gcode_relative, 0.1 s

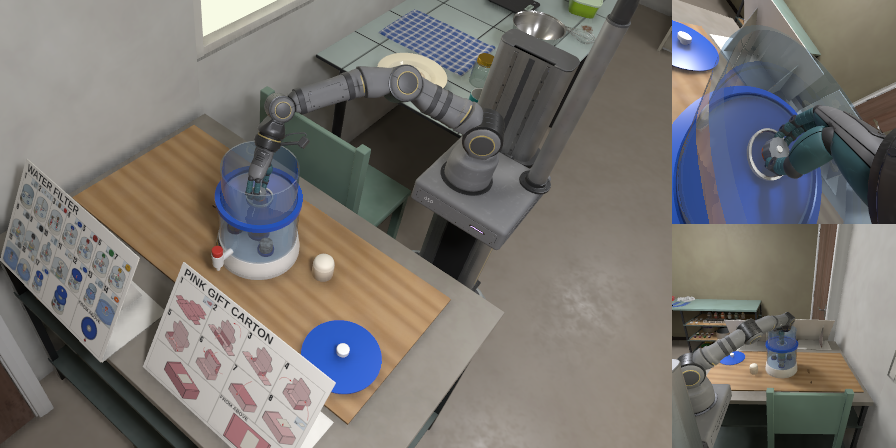R 544 -343 230, 0 0 -100, 98 20 0, 25, tips 13 19 104, 20 56 105, 5 57 105. Base. Camera 1317 350 1317, -57 -34 -75, -61 78 11

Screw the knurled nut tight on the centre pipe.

G91 G1 X-0.5 Y0.9 Z0.0 A-0.2 B0.5 C-10.5 S10.1
